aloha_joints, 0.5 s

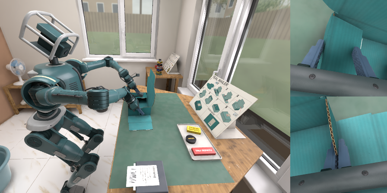R joints 97 26 -110 101 -124 66 -92, 559 -82 804, 58 -1 -81, -2 -100 0, 2. L joints 97 43 -101 108 -119 61 -102, 556 135 857, 58 -14 -80, -1 -99 17, 58. Torso joints 259. Base. Camera 460 -866 1329, 13 89 -44, 99 -13 3
[1.697, 0.746, -1.765, 1.887, -2.077, 1.071, -1.785, 0.52, 1.696, 0.450, -1.922, 1.755, -2.171, 1.161, -1.612, 0.02, 0.259, 0.000, 0.000, 0.000]

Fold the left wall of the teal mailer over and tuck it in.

[1.703, 0.682, -1.797, 1.862, -2.106, 1.133, -1.795, 0.49, 1.690, 0.445, -1.927, 1.752, -2.177, 1.155, -1.614, 0.00, 0.259, 0.000, 0.000, 0.000]
